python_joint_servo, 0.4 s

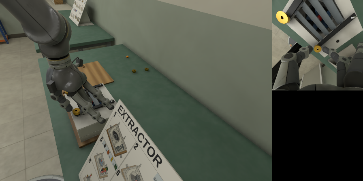R joints -58 21 -58 141 23 36 15, 400 14 117, 2 -3 -100, 64 -76 4, 32, tips 0 -29 176, 30 124 158, 0 26 178, -30 117 164. Torso joints 823. Base. Camera 344 -406 511, 48 62 -63, 81 -58 5
arm.servo_j([-1.014, 0.358, -1.015, 2.456, 0.393, 0.622, 0.259])
arm.gripper.move(0.032)
arm.move_thumb(0.000, -0.029, 0.176)
arm.move_index(0.030, 0.124, 0.158)
arm.move_middle(0.000, 0.026, 0.178)
arm.move_ring(-0.030, 0.117, 0.164)
torso.move(0.823)
base.move(0.000, 0.000, 0.000)

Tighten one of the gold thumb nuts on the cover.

arm.servo_j([-0.756, 0.256, -0.757, 2.470, 0.251, 0.552, -0.455])
arm.move_thumb(0.000, -0.029, 0.175)
arm.move_ring(-0.030, 0.123, 0.159)
